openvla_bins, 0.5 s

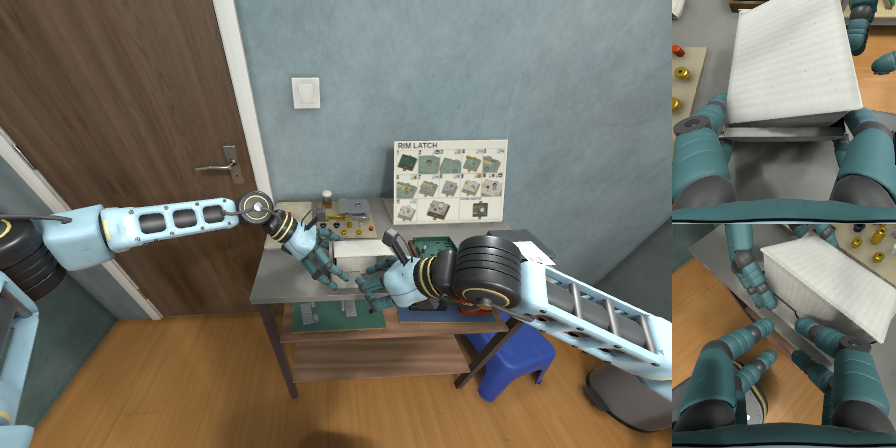R 71 119 450, -50 28 82, 69 -44 57, 18, tips 19 -16 131, 19 18 131, -19 16 131, -19 -16 132. L 1 87 531, 74 52 43, 4 60 -80, 100, tips 19 58 133, 19 -58 133, -19 -59 132, -19 59 133. Base. Camera 429, 0 -80 -61

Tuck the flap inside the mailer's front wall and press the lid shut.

143 116 107 128 128 128 37 128 128 128 128 127 128 128 128 128 128 128 128 128 123 126 107 129 127 194 128 128 128 128 128 128 128 128 128 128 128 128 128 128 128
